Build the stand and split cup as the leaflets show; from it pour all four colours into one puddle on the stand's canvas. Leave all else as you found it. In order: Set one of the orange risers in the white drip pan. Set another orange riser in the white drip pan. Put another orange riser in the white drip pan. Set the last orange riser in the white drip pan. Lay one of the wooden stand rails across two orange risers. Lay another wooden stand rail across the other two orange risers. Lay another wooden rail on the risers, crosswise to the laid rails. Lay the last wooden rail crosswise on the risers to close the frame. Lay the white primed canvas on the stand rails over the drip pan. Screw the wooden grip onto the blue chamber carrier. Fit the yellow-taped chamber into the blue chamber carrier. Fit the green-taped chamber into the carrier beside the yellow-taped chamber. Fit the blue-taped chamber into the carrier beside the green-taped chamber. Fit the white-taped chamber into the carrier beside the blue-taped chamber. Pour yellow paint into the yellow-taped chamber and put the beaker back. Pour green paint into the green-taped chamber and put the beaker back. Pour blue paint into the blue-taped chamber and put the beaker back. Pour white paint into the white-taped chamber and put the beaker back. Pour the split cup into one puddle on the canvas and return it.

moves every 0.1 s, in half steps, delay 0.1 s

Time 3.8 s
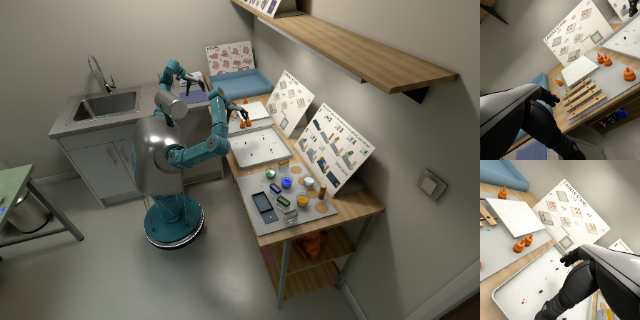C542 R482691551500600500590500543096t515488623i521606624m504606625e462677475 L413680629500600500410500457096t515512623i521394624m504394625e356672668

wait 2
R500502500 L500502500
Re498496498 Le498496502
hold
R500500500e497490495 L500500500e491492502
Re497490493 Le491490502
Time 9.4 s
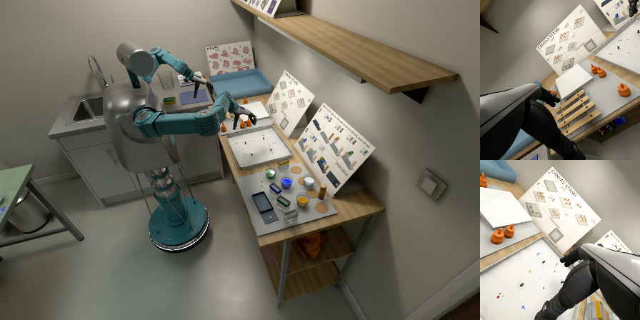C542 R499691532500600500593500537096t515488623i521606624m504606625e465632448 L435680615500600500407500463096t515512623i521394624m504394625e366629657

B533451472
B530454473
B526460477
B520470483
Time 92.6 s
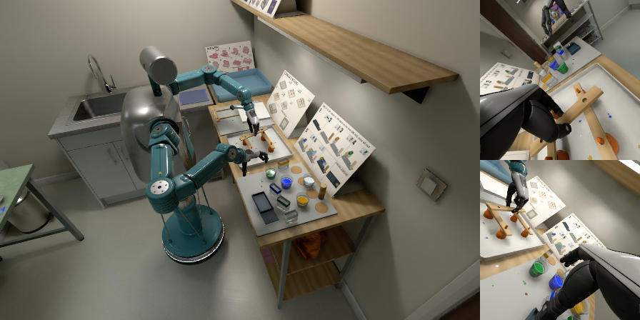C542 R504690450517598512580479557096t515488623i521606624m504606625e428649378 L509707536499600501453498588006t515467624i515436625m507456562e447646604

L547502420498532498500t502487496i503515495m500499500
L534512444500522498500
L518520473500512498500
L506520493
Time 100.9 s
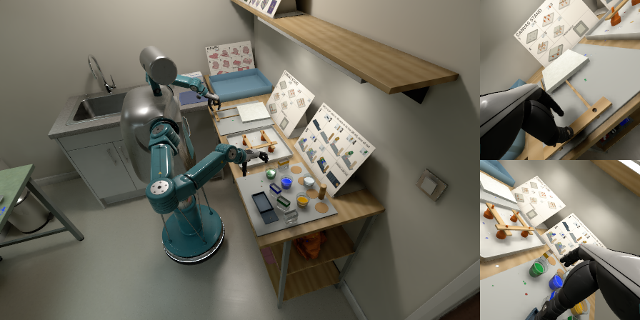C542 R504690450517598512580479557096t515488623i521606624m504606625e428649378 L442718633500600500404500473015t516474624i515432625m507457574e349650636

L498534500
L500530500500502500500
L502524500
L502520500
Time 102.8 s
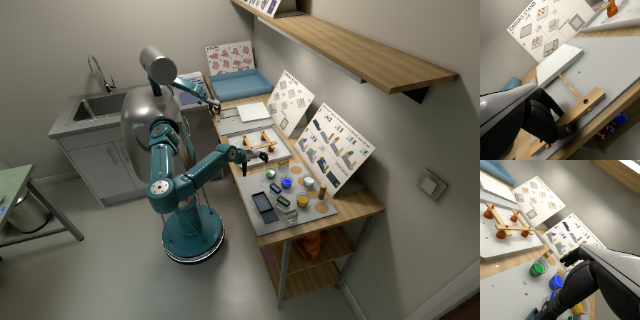C542 R504690450517598512580479557096t515488623i521606624m504606625e428649378 L442726633500600500404500474007t515469624i516438625m507456570e352650637

Lm500500497
hold
Lt502484495i502516495m500500497
L500496500
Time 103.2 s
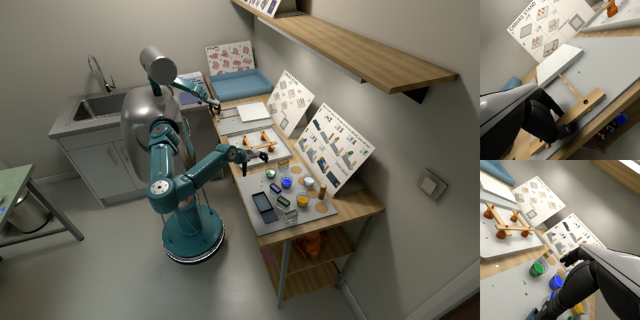C542 R504690450517598512580479557096t515488623i521606624m504606625e428649378 L442726633500600500404500474007t515469624i516438625m507456567e352650637

L500478500
L500454500m500500497
L500428498
L506416493500504500500
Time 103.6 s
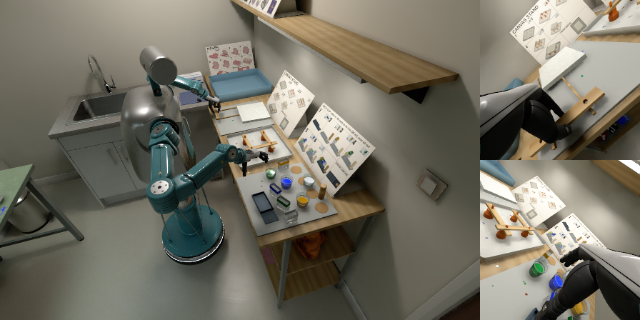C542 R504690450517598512580479557096t515488623i521606624m504606625e428649378 L442717633500600500404500474007t515469624i515438625m507456564e349650636

L522434474500514500500m500499499
L538460453500526502500
L552484437500534502500
L559496431500538500500
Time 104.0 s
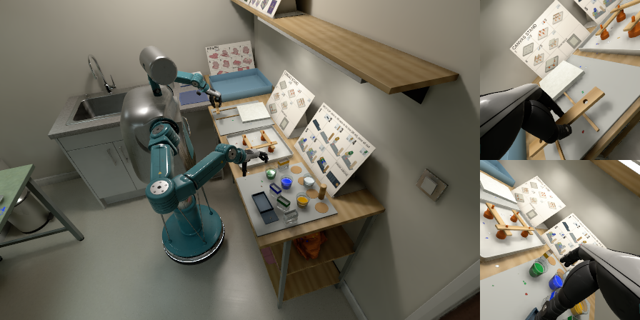C542 R504690450517598512580479557096t515488623i521606624m504606625e428649378 L449707624499600500401499489007t515469624i515438625m507455563e355648639

L560500427500540500500
L560500427500540500500
L560500427500540500500
L560500427498540498500
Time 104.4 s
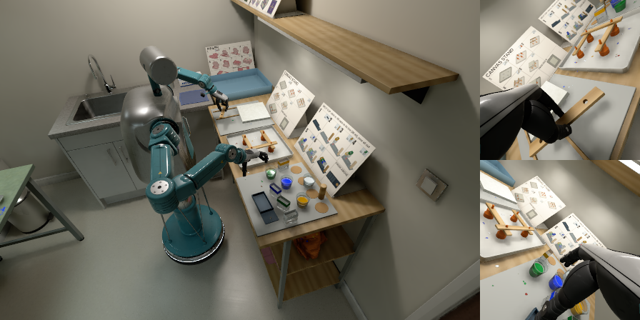C542 R504690450517598512580479557096t515488623i521606624m504606625e428649378 L461707609499600501402499518007t515469624i515438625m507455563e373646643

L560500427498540498500e593486503
L560500427500540500500e597480497
L560500427500540500500e602480488
L560500427500540500500e600486482
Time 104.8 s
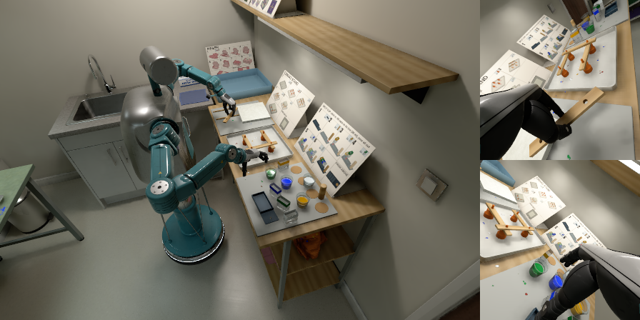C542 R504690450517598512580479557096t515488623i521606624m504606625e428650378 L474708594499600500411499546007t515469624i515438625m507455563e393642642

L560500427500540500500
L560498427498540500500
L560500427498540500500
L560500427500540498500
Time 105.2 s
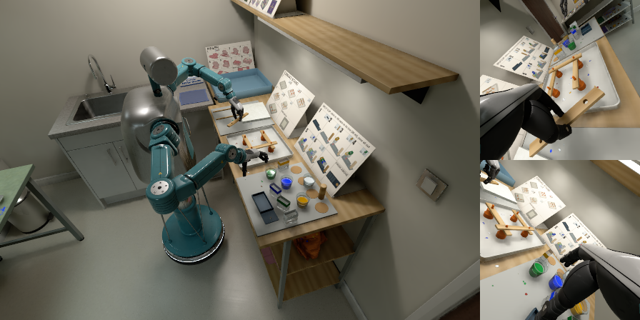C542 R504690450517598512580479557096t515488623i521606624m504606625e428650378 L486708578499600500428499569007t515469624i515438625m507455563e413642636

L560500427500540498500
L558500426500540500500
L558500426498540500500
L558500428498540498500e576520430
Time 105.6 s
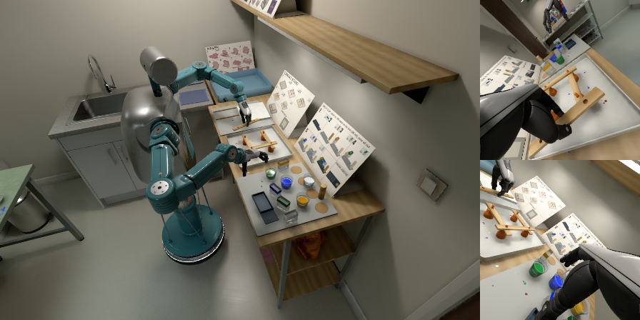C542 R504690450517598512580479557096t515488623i521606624m504606625e428650378 L499708563499600500451499587007t515469624i515438625m507455563e431646624

L552502437500534498500
L543504450500528498500
L524516470500518500500
L511520488
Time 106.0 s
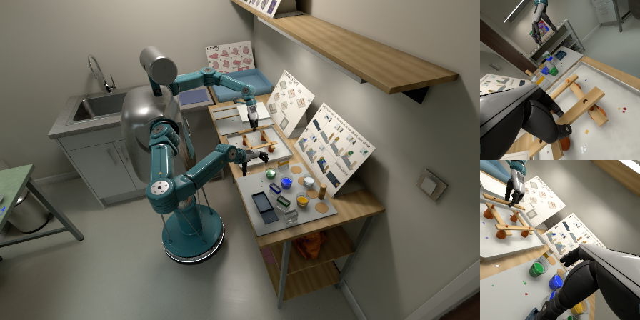C542 R504690450517598512580479557096t515488623i521606624m504606625e428649378 L507709552499600500470500595007t515469624i515438625m507455563e442650611

L502516498500500498500
hold
hold
hold
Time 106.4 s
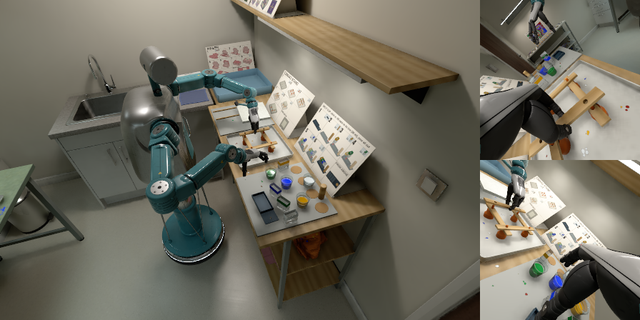C542 R504690450517598512580479557096t515488623i521606624m504606625e428650378 L508711552500600500470500595007t515469624i515438625m507455563e443651611

Lt503484495m499503500
hold
hold
Lm499502501
hold
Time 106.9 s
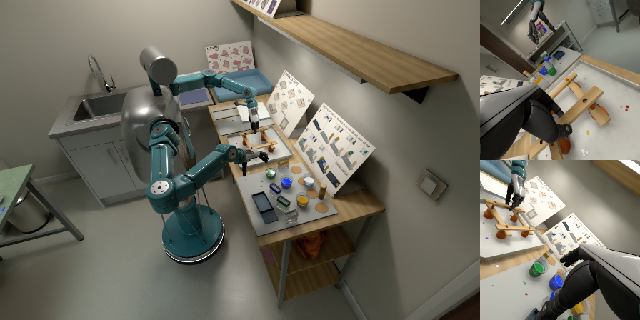C542 R504690450517598512580479557096t515488623i521606624m504606625e428650378 L508711552500600500470500595006t516469624i515438626m506458563e442651611

Lt501484495
hold
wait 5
L500502500500502500500
L500506500498504500500
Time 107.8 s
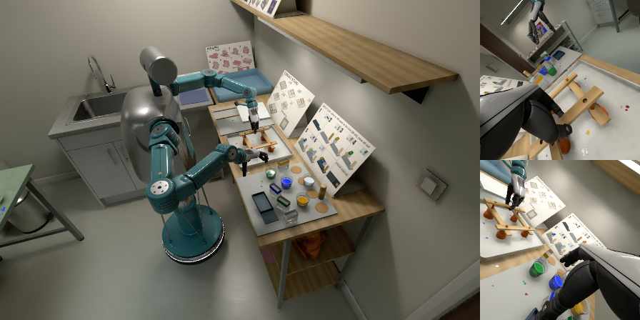C542 R504690450517598512580479557096t515488623i521606624m504606625e428650378 L508711552500600500470500595005t516469624i515438626m505460564e442651611

L500506500498504500500
L500506500
L500508500500502500500
L500510500
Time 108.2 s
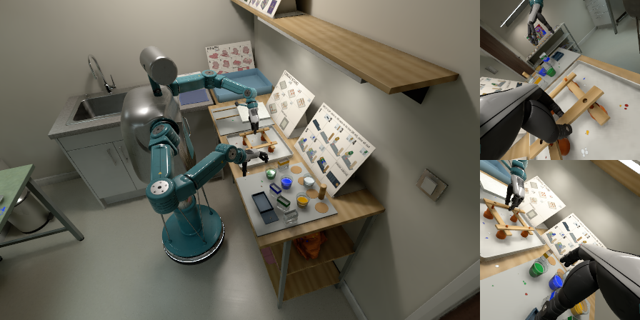C542 R504690450517598512580479557096t515488623i521606624m504606625e428650378 L507712552500600499472501596005t516469624i515438626m505460564e443653610

L500508500
L500508500
hold
hold
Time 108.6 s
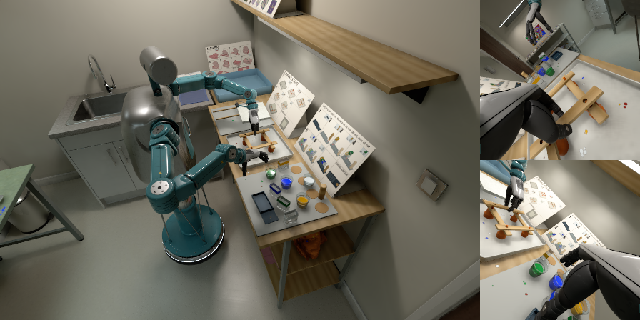C542 R504690450517598512580479557096t515488623i521606624m504606625e428650378 L507714552500600499473501596005t516469624i515438626m505460564e443654610

hold
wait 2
L500510500
L500520500
L498518500
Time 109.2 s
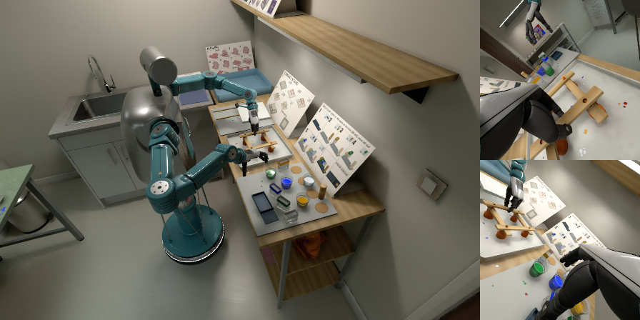C542 R504690450517598512580479557096t515488623i521606624m504606625e428650378 L507715552500600499473501596005t516469624i515438626m505460564e443655610

hold
L500500500
hold
hold
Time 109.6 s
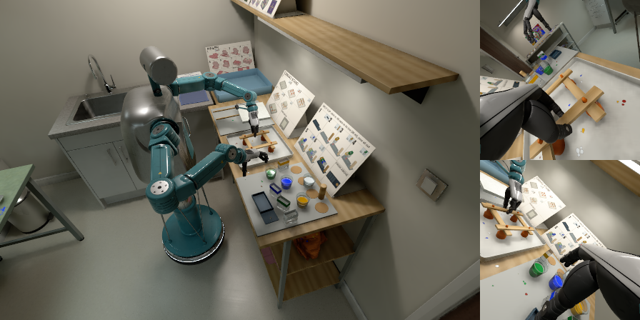C542 R504690450517598512580479557096t515488623i521606624m504606625e428650378 L507717552500600499473501596005t516469624i515438626m505460564e443655610

Lt500492498i501508498
L500502500t500501500i500501500
Li500499500
Lt500501500i500499500
Lt500501500i500498500
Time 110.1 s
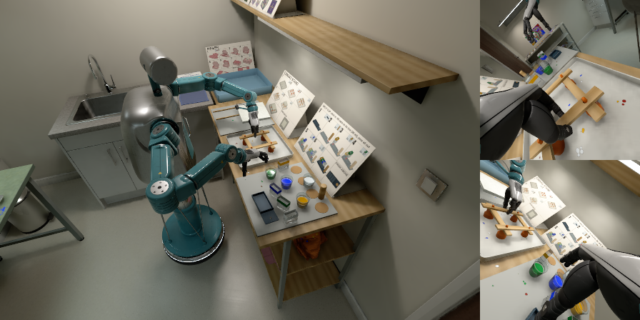C542 R504690450517598512580479557096t515488623i521606624m504606625e428650378 L507717552500600499473501596008t515471624i515436626m505460564e443656610

Lt500502500i500497500
Lt500507500i500493500m500499504
Lt500505500i500495500m501500504
Lm501498507
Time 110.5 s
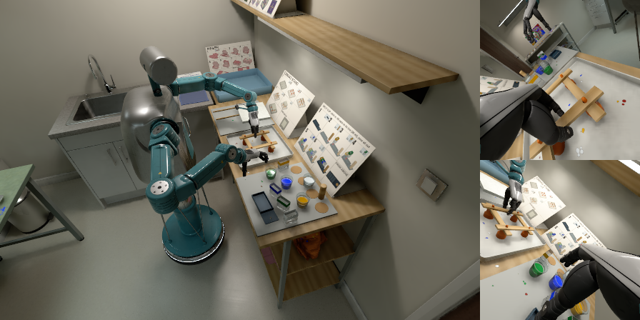C542 R504690450517598512580479557096t515488623i521606624m504606625e428650378 L507717552500600499473501596016t515476624i515430626m505459567e443656610

Lm501498507
L500494500m500498505
L500480500m500498503
L500464500e499476506
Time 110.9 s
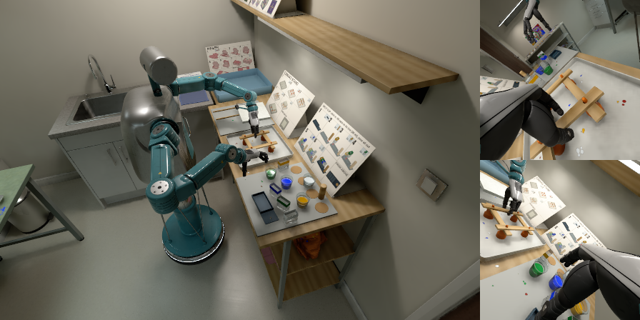C542 R504690450517598512580479557096t515488623i521606624m504606625e428650378 L507716552500600499473501596018t515477624i515429626m506457573e443655610

L500450500m500499501e499468506
L500446500m500500501e499468506
L500450500e499474504
L500464500e497482504
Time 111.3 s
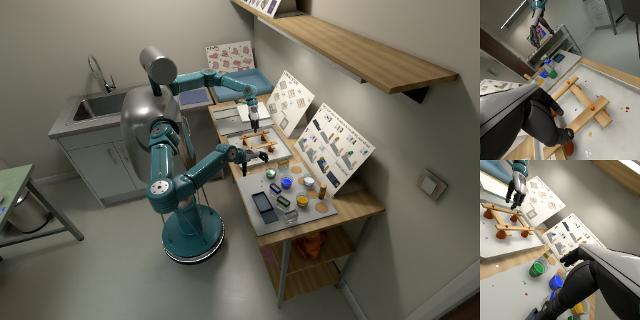C542 R504690450517598512580479557096t515488623i521606624m504606625e428649378 L507705552500600499472501596019t515477624i515429626m506457574e442649611

L500480500e500490502
Le500496500
hold
hold
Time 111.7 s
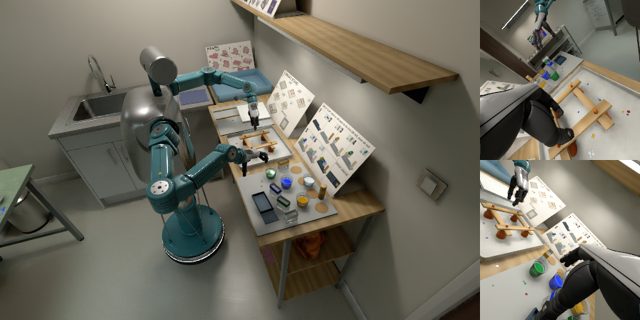C542 R504690450517598512580479557096t515488623i521606624m504606625e427649378 L507703552500600499472501596019t515477624i515429626m506457574e442647611

hold
hold
B500503500
B503512501
B507527502
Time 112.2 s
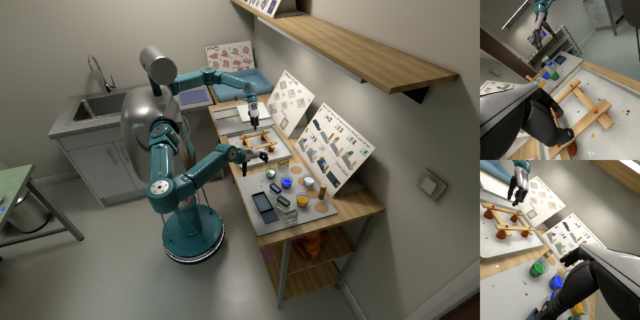C542 R504690452517598512580479557096t515488623i521606624m504606625e427649380 L507703553500600500472501596019t515477624i515429626m506457574e442647613

B510541502
L500502508498500500500 B512551502
B513554503
B513551503
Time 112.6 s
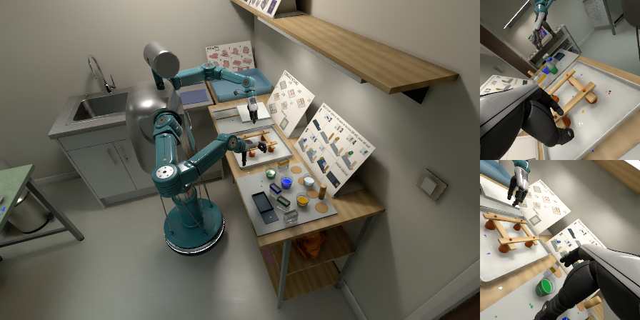C542 R504690474517598512579479557096t515488623i521606624m504606625e428649401 L506703576501600499472501596019t515477624i515429626m506457574e440647635

B511543502
B508530502
B504515501
hold
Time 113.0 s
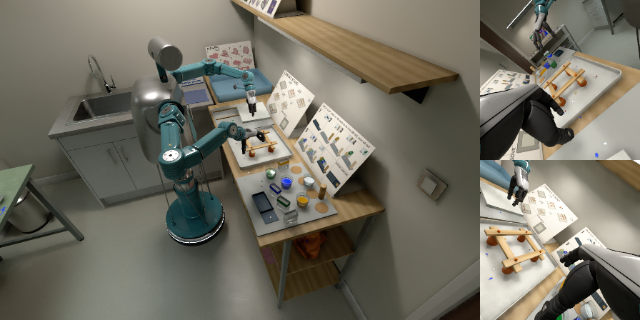C542 R504690490517598512579480558096t515488623i521606624m504606625e428649416 L505703592501600498471502596019t515477624i515429626m506457574e439647650

hold
L500500498
hold
hold
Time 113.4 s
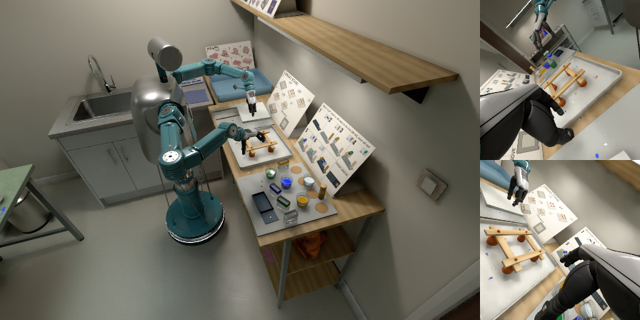C542 R504690489517598512579479558096t515488623i521606624m504606625e428649415 L505703591501600499471501596019t515477624i515429626m506457574e440647649

hold
hold
hold
hold
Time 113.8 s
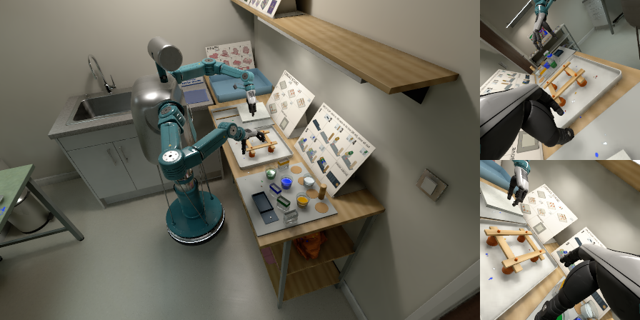C542 R504690489517598512579479558096t515488623i521606624m504606625e428649415 L505703591501600499471501596019t515477624i515429626m506457574e439647649

Rm500497500
Ri498500500m500480498
Ri496500500m500453483
Ri495500500m502444459
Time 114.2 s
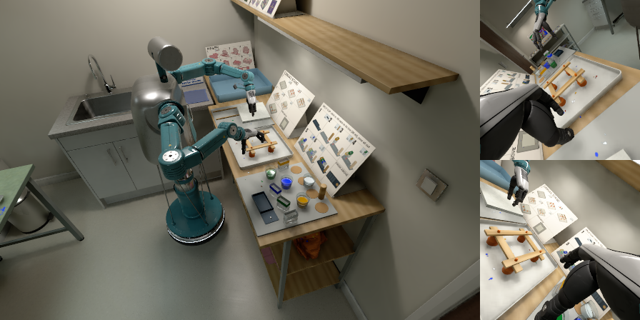C542 R504690489517598512579479558092t515488623i519606624m504583622e428649415 L505703591501600499471501596019t515477624i515429626m506457574e439647649

Rm502460454
Ri498500500m502484467
hold
Rm500499495
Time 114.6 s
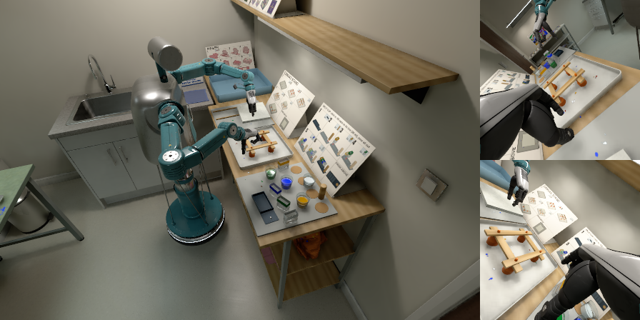C542 R504690489517598512579479558072t515488623i516605624m506544576e428649415 L505703591501600499471501596019t515477624i515429626m506457574e439647649

hold
L500500508500496500500t500506500i500495499
L498500518498488502500t500511500i500489499
R501502515 L497500534498480502500t500516500i500484500
